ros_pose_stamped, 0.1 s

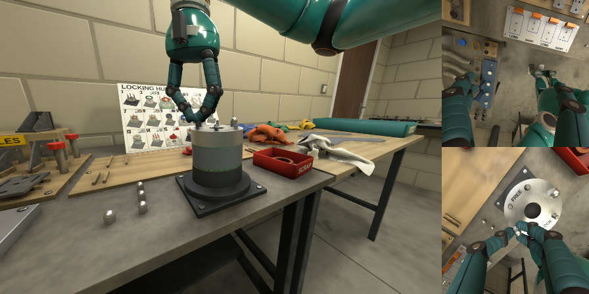R 415 -200 1008, 0 0 -100, -82 -58 0, 1, tips 0 -10 145, 12 9 147, -12 9 147. L 339 403 1263, 0 0 -100, 0 -100 0, 126, tips 0 75 145, 12 -74 147, -12 -74 147. Base. Head -40 15. Camera 175 -60 1019, 74 -62 -26, -64 -77 0
right_pose: {position: {x: 0.4151, y: -0.2002, z: 1.0082}, orientation: {x: -0.888, y: 0.459, z: -0.001, w: 0.002}}
right_gripper: {position: 0.0013}
right_thumb: {thumb_x: 0.0000, thumb_y: -0.0096, thumb_z: 0.1455}
right_index: {index_x: 0.0115, index_y: 0.0091, index_z: 0.1469}
right_middle: {middle_x: -0.0115, middle_y: 0.0086, middle_z: 0.1466}
left_pose: {position: {x: 0.3389, y: 0.4028, z: 1.2630}, orientation: {x: 1.000, y: 0.000, z: 0.002, w: 0.000}}
left_gripper: {position: 0.1261}
left_thumb: {thumb_x: 0.0000, thumb_y: 0.0751, thumb_z: 0.1455}
left_index: {index_x: 0.0115, index_y: -0.0740, index_z: 0.1466}
left_middle: {middle_x: -0.0115, middle_y: -0.0740, middle_z: 0.1466}
base: {forward: 0.0000, left: 0.0000, turn_left: 0.000}
head: {pan: -0.698, tilt: 0.262}

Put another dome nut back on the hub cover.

right_pose: {position: {x: 0.4148, y: -0.2002, z: 1.0031}, orientation: {x: -0.888, y: 0.459, z: -0.001, w: 0.002}}
right_gripper: {position: 0.0000}
right_thumb: {thumb_x: 0.0000, thumb_y: -0.0022, thumb_z: 0.1423}
right_index: {index_x: 0.0115, index_y: 0.0038, index_z: 0.1445}
right_middle: {middle_x: -0.0115, middle_y: 0.0037, middle_z: 0.1446}
left_pose: {position: {x: 0.3390, y: 0.4028, z: 1.2629}, orientation: {x: 1.000, y: 0.000, z: 0.002, w: 0.000}}
base: {forward: 0.0000, left: -0.0001, turn_left: 0.000}
